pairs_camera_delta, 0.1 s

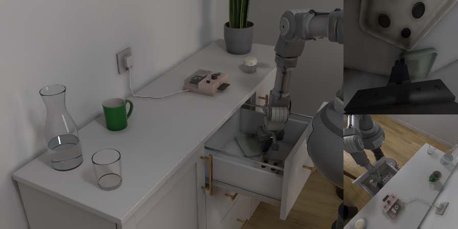R 374 132 1695, -2 62 79, -98 13 -13, 2. Camera 1533, -5 -88 -47

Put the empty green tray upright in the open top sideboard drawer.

position x=+0 y=+3 z=+1 rotation rx=-0.1 ry=+0.0 rz=-0.1 grip=+11
